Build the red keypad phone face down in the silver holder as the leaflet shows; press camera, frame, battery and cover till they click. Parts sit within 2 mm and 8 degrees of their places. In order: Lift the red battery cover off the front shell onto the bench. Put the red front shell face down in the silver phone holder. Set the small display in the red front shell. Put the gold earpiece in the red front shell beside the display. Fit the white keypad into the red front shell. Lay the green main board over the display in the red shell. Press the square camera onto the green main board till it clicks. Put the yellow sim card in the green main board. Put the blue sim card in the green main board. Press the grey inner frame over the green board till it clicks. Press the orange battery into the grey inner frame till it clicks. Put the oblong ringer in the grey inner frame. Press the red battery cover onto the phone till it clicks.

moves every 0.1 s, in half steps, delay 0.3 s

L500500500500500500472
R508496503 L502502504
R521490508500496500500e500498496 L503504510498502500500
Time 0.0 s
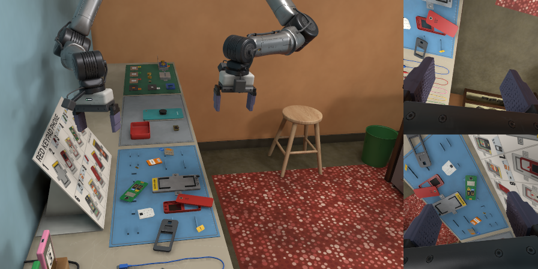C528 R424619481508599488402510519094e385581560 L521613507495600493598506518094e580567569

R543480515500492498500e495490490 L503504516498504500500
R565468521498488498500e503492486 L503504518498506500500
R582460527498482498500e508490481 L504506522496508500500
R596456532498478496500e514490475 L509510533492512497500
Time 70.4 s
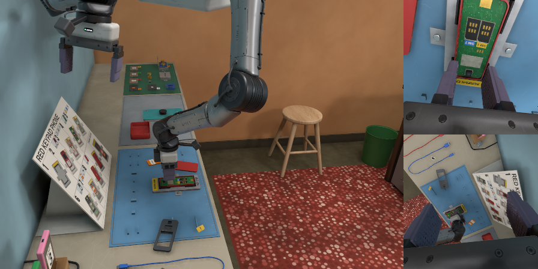C528 R436563437486598486401487510094e398531511 L469680512500600500516500401036e523586473

L528482450490460523500
L533488444487448531500
L533494444489444537500
L530498446491440535500
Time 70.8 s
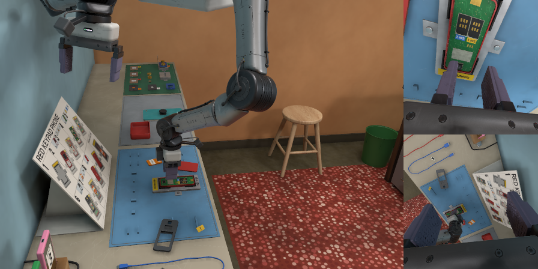C528 R435563437486598486401487510094e398531511 L471676507494600497527499404039e528584471

L531500444496436530500
L529502444502434522500
L528502446507432515500
L528502446509430511500
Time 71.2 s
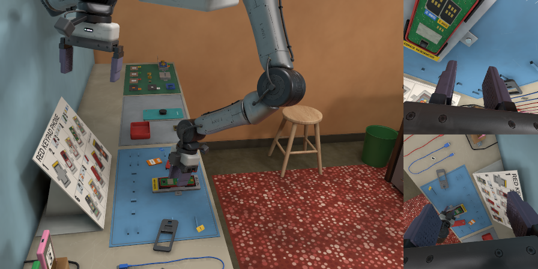C528 R436563437486598486401487510094e398531511 L478674495474595483565504424039e547582473

L528504448509430511500
L528504446509432509500
L530504446511432507500
L531506442512432503500
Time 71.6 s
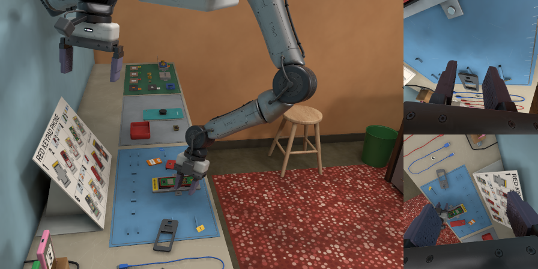C528 R436563437486598486401487510094e398531511 L484675483475593474593516467039e558581478

L531506440512434499500
L531508440510438499500
L531510442508446501500
L526512456504462502500
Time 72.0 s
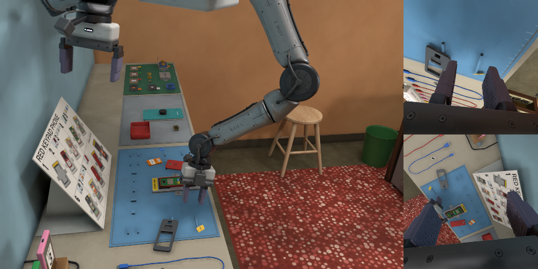C528 R436563437486598486401487510094e398531511 L491676471485595471596520518039e561581481

L517510469500478504500
L507508485500490502500
L502502494500496500500
hold
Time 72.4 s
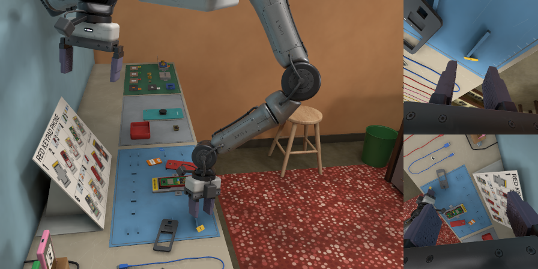C528 R436563437486598486401487510094e398531511 L497678460494596473584520551039e561581481

hold
L507512491508498497493
L512524479519494491500
L510534471527488486500
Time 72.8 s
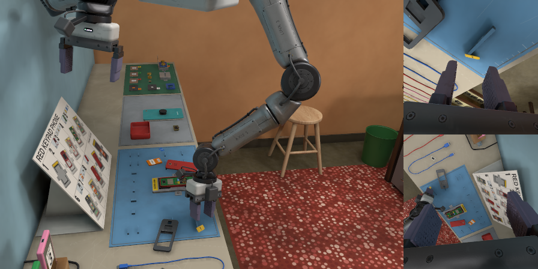C528 R436563437486598486401487510094e398531511 L497679459494596472582520554039e561581481

L508538475529488486500
L501532486519492491500
L498522498
L498512504
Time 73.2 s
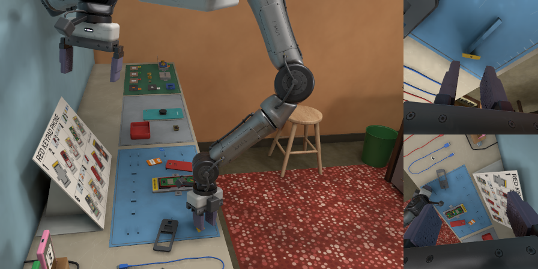C528 R436563437486598486401487510094e398531511 L500684454503599487579506561032e556581477

L500506502500500500490
L500502500
hold
hold
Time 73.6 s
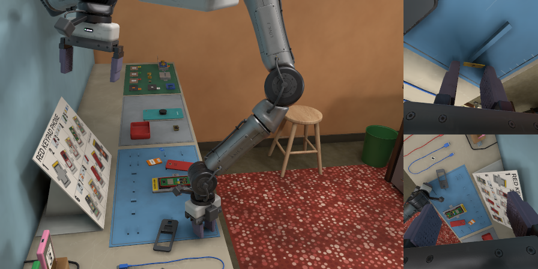C528 R436563437486598486401487510094e398531511 L499689453505600492578501563032e550583477

hold
hold
hold
hold
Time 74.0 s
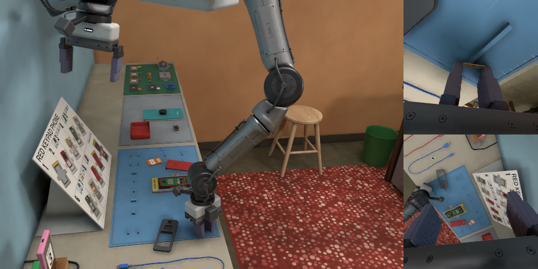C528 R436563437486598486401487510094e398531511 L499689453505600492578500563024e549583477

L502488504500498500500
L503476510498490502500
L497474532491472509500
L488480553484454519500
L483486565482444529500
L481490563481438535500e541524594
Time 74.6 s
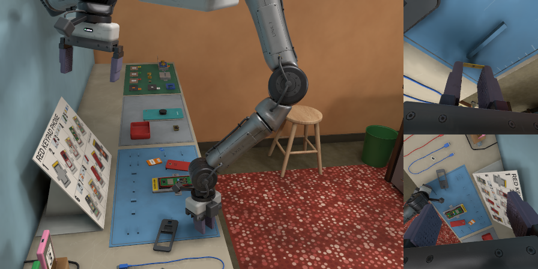C528 R436563437486598486401487510094e398531511 L500685455505599491574503567024e552582477

L483492557485436537500
L483494557489434537500
L484496553499432536500
L484496553509432533500
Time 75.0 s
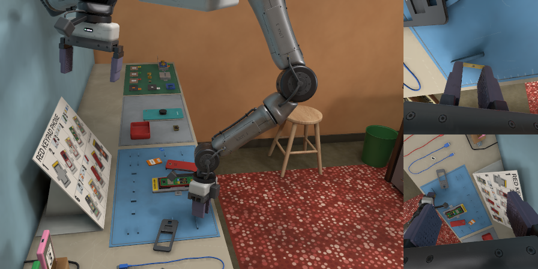C528 R436563437486598486401487510094e398531511 L496682468490597477537525589024e562585491

L484496551516432529500
L484498551520432528500
L484498551522432526500
L484498551524432526500
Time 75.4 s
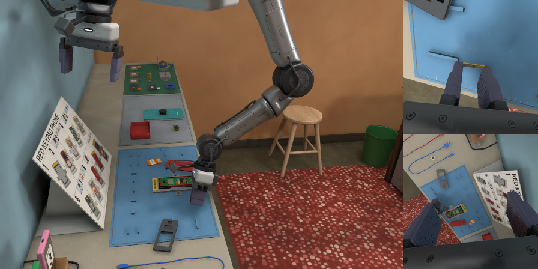C528 R436563437486598487401487510094e398531511 L493681479479593471482526595024e565590513

L484498553528434522500
L484498553533434517500
L482498551536434507500
L482500553538436499500
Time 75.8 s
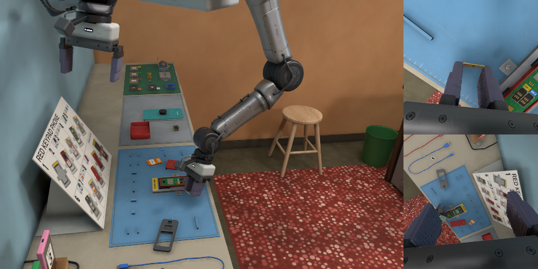C528 R436563437486598487401487510094e398531511 L489681491475594476434502575024e562592531

L481502557539436491500
L481502559537438485500
L479506561532442482500e428500550
L481508559521450484500
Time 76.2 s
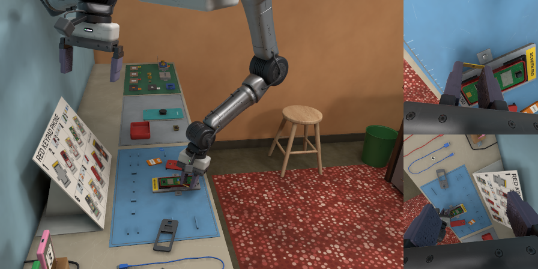C528 R436563437486598487401487510094e398531511 L486680502480597490407484533024e553592546

L487510543511468489500
L492512527504484496500
L497510508
L500504502500498500500
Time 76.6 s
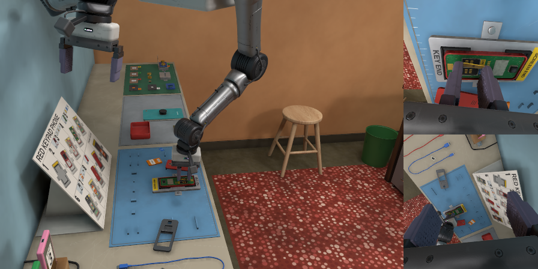C528 R436563437486598486401487510094e398531511 L482682515492600505401492491024e538592558

hold
hold
L500500498500502500500
L500502494500504500500
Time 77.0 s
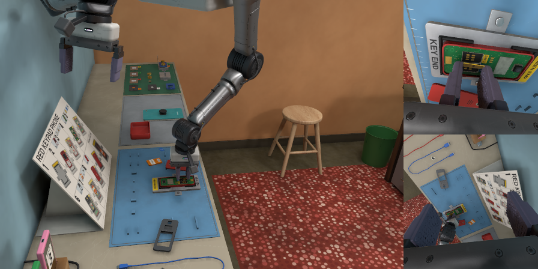C528 R436563437486598486401487510094e398531511 L481683517493600506401493486024e534592560

L500504496
L500508498
L500508502
L500506500
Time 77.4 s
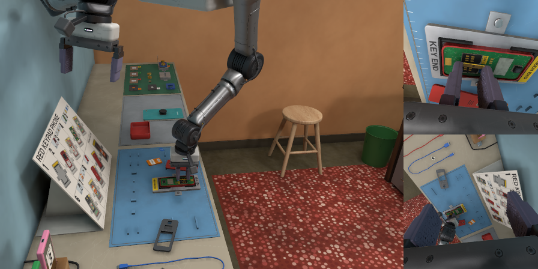C528 R436563437486598486401487510094e398531511 L481684516493600506401494488024e534592560

L502502502
L502500502
L504500504
hold
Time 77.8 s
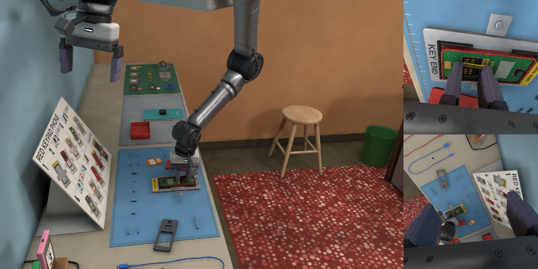C528 R436563437486598486401487510094e398531511 L481685516493600506401493488024e534592559

hold
L500500500500500500506
hold
hold
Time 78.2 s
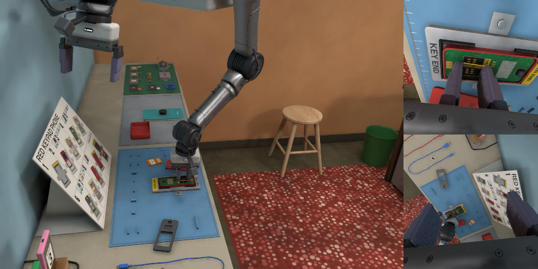C528 R436563437486598486401487510094e398531511 L482685517493600506401493488024e535592559

hold
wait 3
L500494500
L500488500500500500506
L500482502
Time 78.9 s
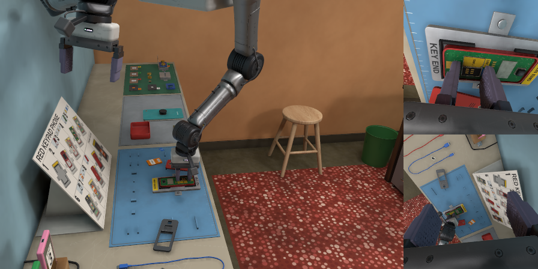C528 R436563437486598486401487510094e398531511 L482685517493600506401493488030e535592559

L500478500
L500482500
L500486500
hold
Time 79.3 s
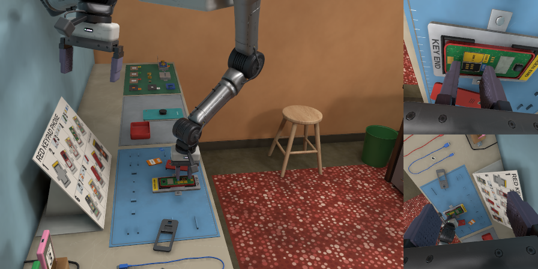C528 R436563437486598486401487510094e398531511 L482682517493600506401493488031e535592560

L500498500
hold
hold
L501512490494500494464
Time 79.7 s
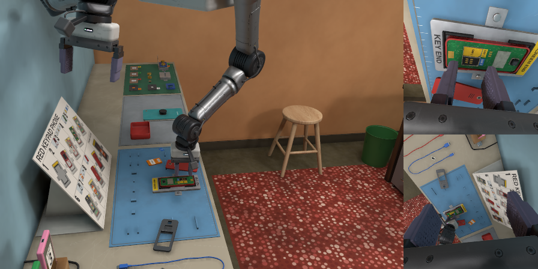C528 R436563437486598486401487510094e398531511 L482680517493600506401493488036e536591562

L502522480491498489500
L499516484493498491500
hold
hold
hold
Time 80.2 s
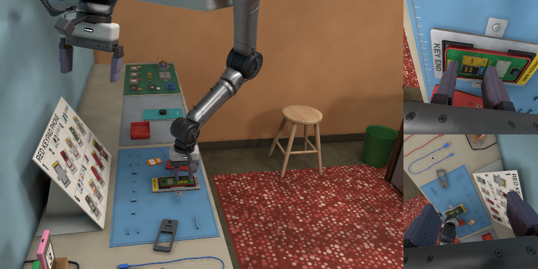C528 R435563437486598486401487510094e398531511 L482683514497600502401498487036e534592560

L500508498498500500500
L500518494498500498500
L500518494498500498500
L498510498
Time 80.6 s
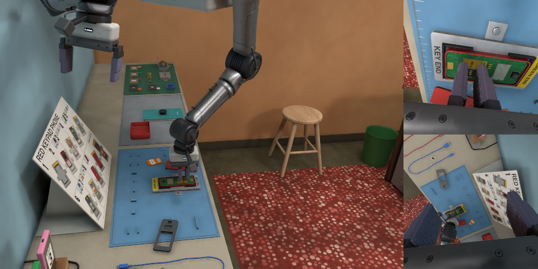C528 R436563437486598486401487510094e398531511 L482683514498600501401498487008e533592560

L500506502
hold
L500504504
L500504506
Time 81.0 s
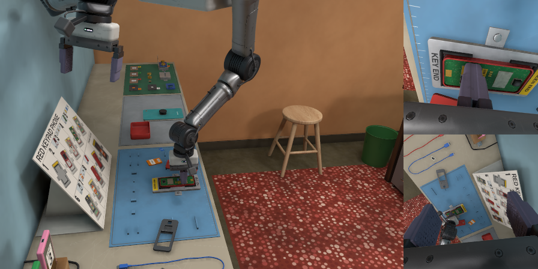C528 R436563437486598486401487510094e398531511 L482686513499600500401499487000e532593559

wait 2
L500502506
L500500506
L500496506
L500492502
L500486498
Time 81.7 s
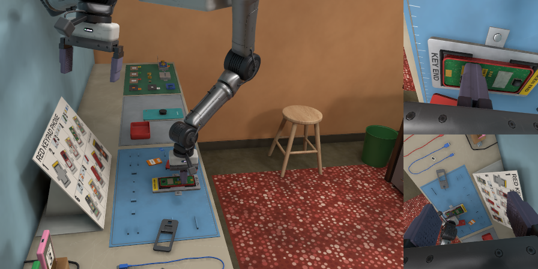C528 R436563437486598486401487510094e398531511 L482686513499600499401499487000e532593559

L500482500500500500536
L500480502
L500482500
hold
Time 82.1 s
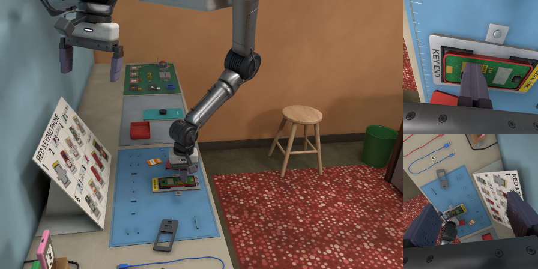C528 R436563437486598486401487510094e398531511 L482684514499600500401499487000e532592560

hold
hold
hold
hold
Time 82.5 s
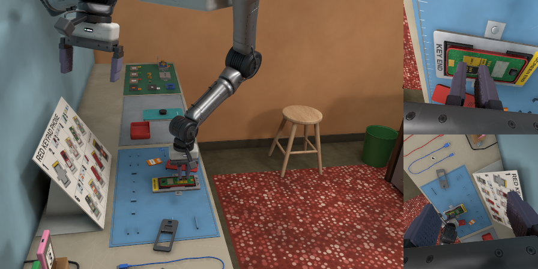C528 R436563437486598486401487510094e398531511 L482681514499600500401499487020e533591562

hold
L495488508500502500478
L493478517500510502500
L485476537497528510500
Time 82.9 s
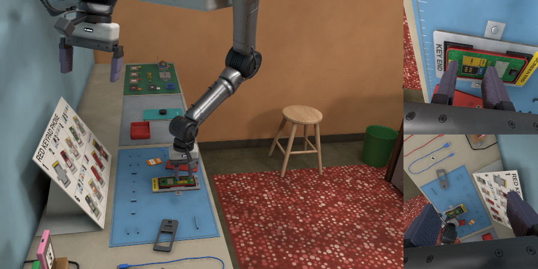C528 R436563437486598486401487510094e398531511 L482681514499600500401499487036e533591561

L480482553497546518500
L475490560496558528500e567492489
L475494558495564532500e575498470
L480498555495566532500
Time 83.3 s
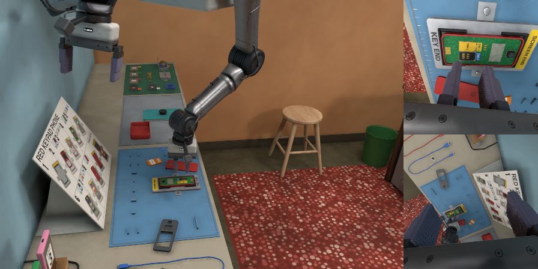C528 R436563437486598486401487510094e398531511 L479677519495600499400495502023e536590564

L478498552496566530500
L478500550494568526500
L478502548490570519500
L478502548487572513500
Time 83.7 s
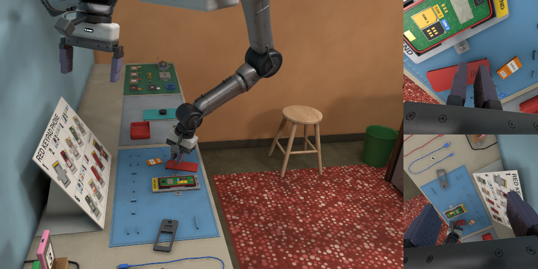C528 R436563437486598486401487510094e398531511 L474675532473596503415475547014e550589559

L478502548483572509500
L478502548481570509500
L478502548481570509500
L478504548479570506500
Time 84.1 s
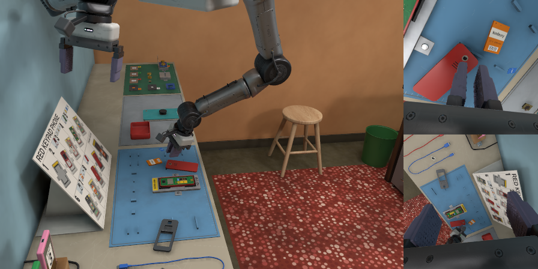C528 R436563437486598486401487510094e398531511 L469675543465593512454472584014e556591547

L478504548478570504500
L478504550474568494500
L478504550469566485500
L476504552466562479500
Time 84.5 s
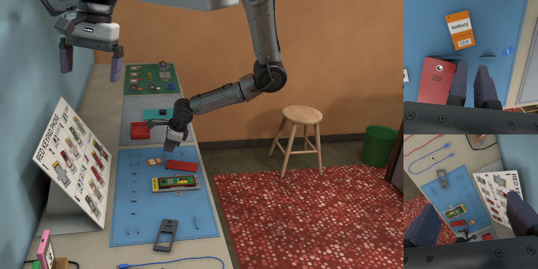C528 R436563437486598486401487510094e398531511 L465676553468593515505485599014e552594539

L478506552464560473500
L478506554466556471500
L476508552472550474500
L481510543481538482500
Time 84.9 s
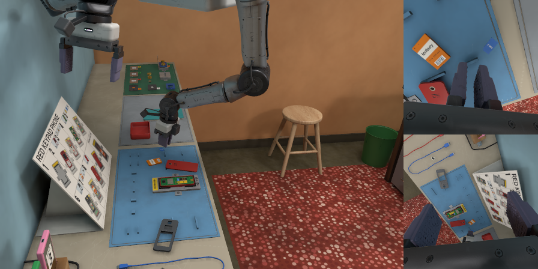C528 R436563437486598486401487510094e398531511 L460677564485599504551504586014e540597538

L488510529491524489500
L497506514496510496500
hold
L500500500500500500500
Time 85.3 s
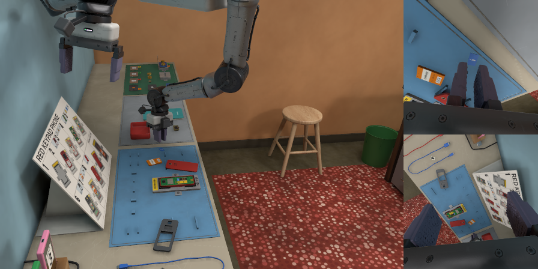C528 R435563437486598487401487510094e398531511 L456679575500599488577508563014e522598545

hold
L500502500502500500486
L502510496506500500500
L507522491510502501500
L507534487516502501500
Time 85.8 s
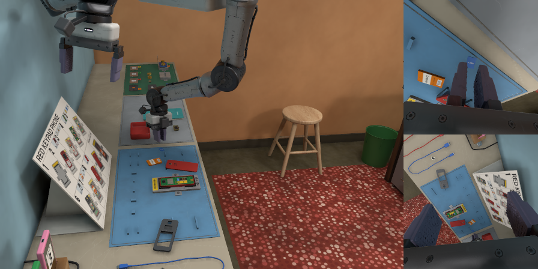C528 R436563437486598486401487510094e398531511 L455680575501599487579507561014e519597546

L507540489518502501500
L505532492512500501500
L502524496
L500516500
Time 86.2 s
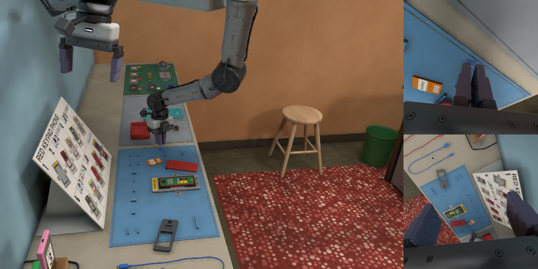C528 R436563437486598486401487510094e398531511 L456684574500600495580503560001e519598544

L500510502500502500500
L500510502500508500500
L502510506500514500500
L501510510500526500500
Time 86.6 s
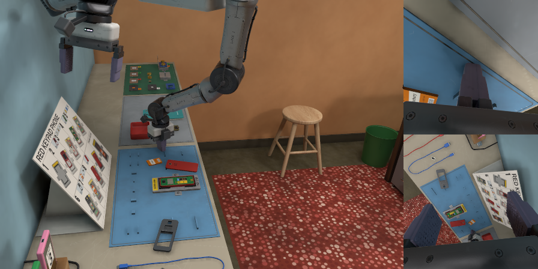C528 R436563437486598486401487510094e398531511 L457689573500600500580500560000e518598542

L501510516500536500500
L502510520500542500500
L504510520502542498500
L505510518502536498500
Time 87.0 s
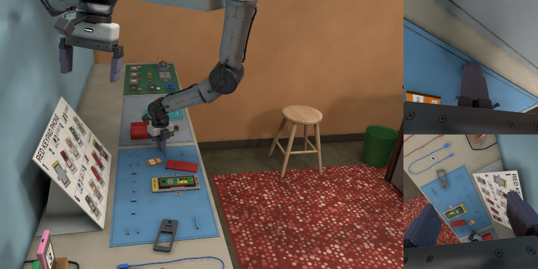C528 R436563437486598486401487510094e398531511 L457689573500600500586500551000e517598542

L505510514500528500500
L505510510500520500500
L505510508500512498500
L506508506
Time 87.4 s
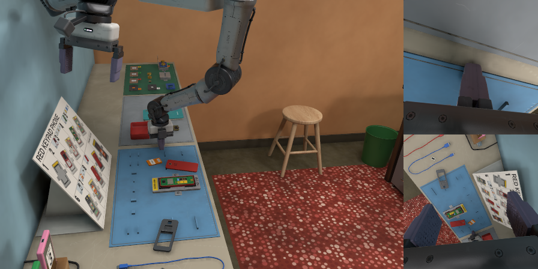C528 R436563437486598486401487510094e398531511 L456689577500600500597500525000e514598541

L506506504502502500500
L506504504502502500500
L506502502
L504496502
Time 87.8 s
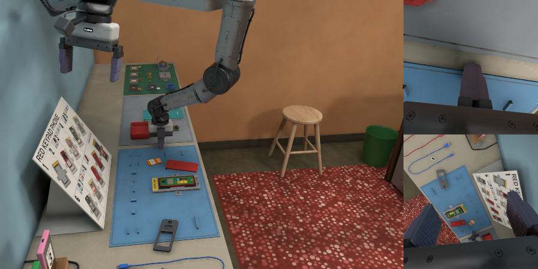C528 R436563437486598486401487510094e398531511 L456689578500600499599500515000e513598541

L504488502498500500536
L504476502491500509500
L506470502484500519500
L508472503482500521500
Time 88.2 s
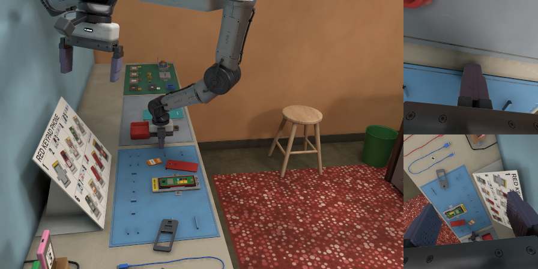C528 R436563437486598486401487510094e398531511 L457689578500600500599500514000e514598540

L504478502487500517500
L500488502493500509500
hold
L500500500
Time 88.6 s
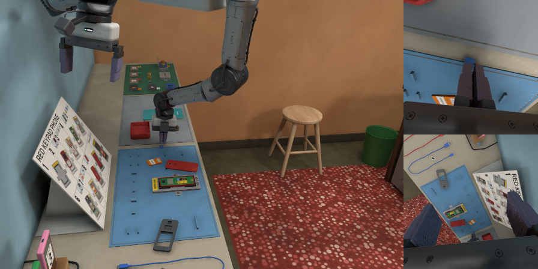C528 R436563437486598486401487510094e398531511 L458684579489599491598512514007e520599540

hold
hold
hold
L495506508514500495486
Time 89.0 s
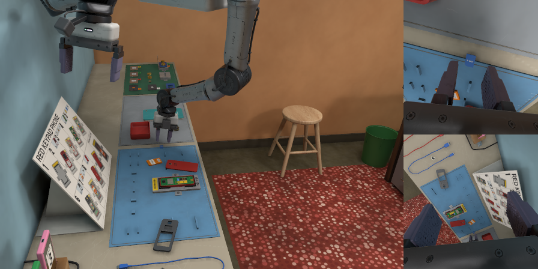C528 R436563437486598486401487510094e398531511 L458682579485598488598516514036e522599540

L493514517531502488500
L488522519541504485500
L488526519545506484500
L493524513531504488500
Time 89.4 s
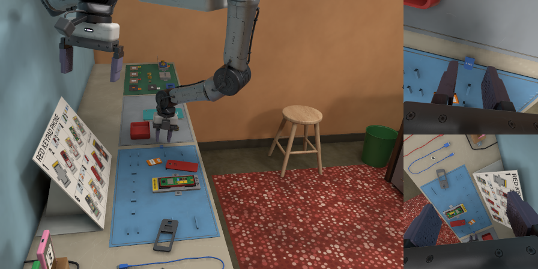C528 R436563437486598486401487510094e398531511 L458683580488599495598513515036e522599540

L498518506512500497500
L502512504
L502506502500500500491
L498502500
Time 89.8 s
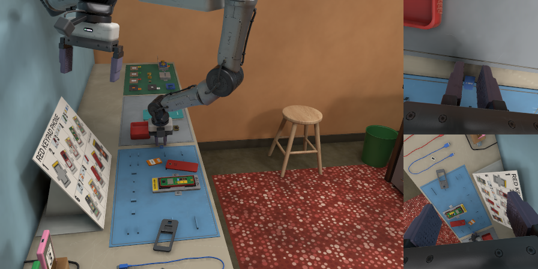C528 R435563437486598486401487510094e398531511 L455688583497598520599500513022e516599538

hold
hold
hold
hold
L505488492500502500500
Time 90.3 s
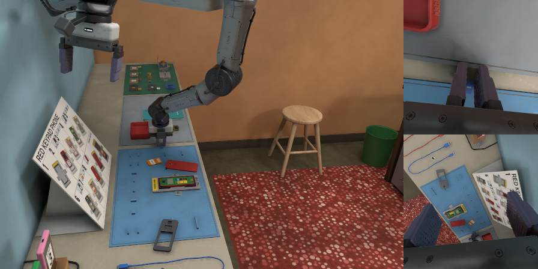C528 R436563437486598486401487510094e398531511 L456689584497598521599500513015e515599538

L509476483500506502500
L521472458501520510500
L529474434500534522500e562506409
L537480417495544538500
L539484415492550548500
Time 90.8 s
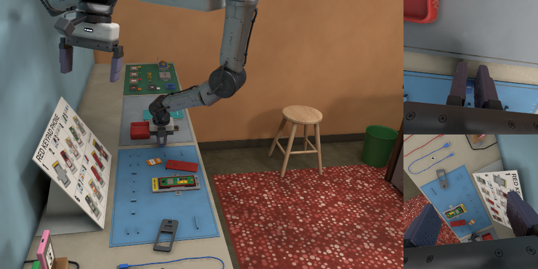C528 R436563437486598486401487510094e398531511 L457686581496598521600502510015e518599536

L541486419486556545500
L539488417479560536500
L537492417474562526500
L539494415470564518500
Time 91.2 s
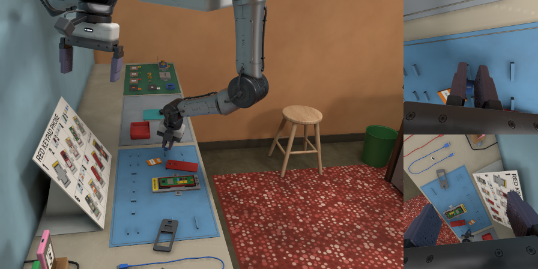C528 R436563437486598486401487510094e398531511 L465681564476595521593528476015e532599515

L539496417470564504500
L536498421473562488500
L530498428483556467500
L527498436492550449500
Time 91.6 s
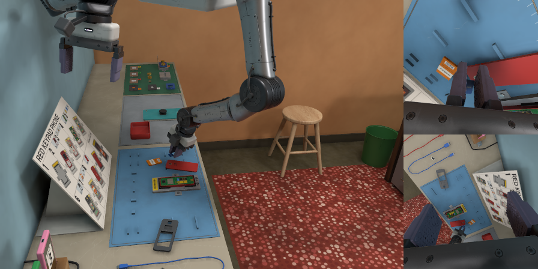C528 R436563437486598486401487510094e398531511 L474679546469594515565533431015e539594494

L525500442501544438500
L526502446509538435500e408478467
L524504446515534441500e427484482
L524506448516528449500
